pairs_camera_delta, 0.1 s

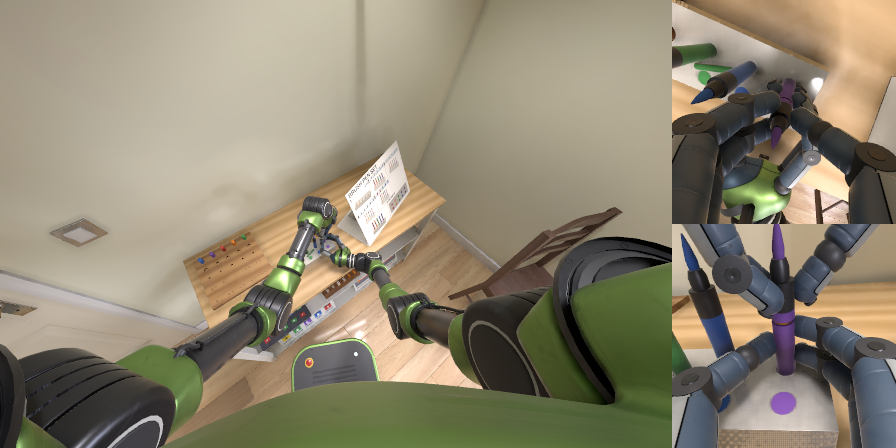R -51 68 995, -65 -58 49, 76 -55 35, 8, tips 0 -12 144, 12 12 146, -12 13 146. L -49 39 959, -12 60 79, 59 -59 54, 7, tips 0 13 145, 12 -11 146, -12 -11 147. Base. Camera 939, 0 -54 -84

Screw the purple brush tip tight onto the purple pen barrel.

R: position x=+1 y=+1 z=+0 rotation rx=+0.1 ry=+0.0 rz=+0.0 grip=-8 thumb thumb_x=+0 thumb_y=+20 thumb_z=-10 index index_x=+0 index_y=-21 index_z=-11 middle middle_x=+0 middle_y=-20 middle_z=-10 | L: position x=+1 y=+2 z=-1 rotation rx=-1.6 ry=+16.6 rz=+26.8 grip=-7 thumb thumb_x=+0 thumb_y=-5 thumb_z=-2 index index_x=+0 index_y=+5 index_z=-2 middle middle_x=+0 middle_y=+5 middle_z=-2 | base forward=+0 left=+0 turn_left=+0.0
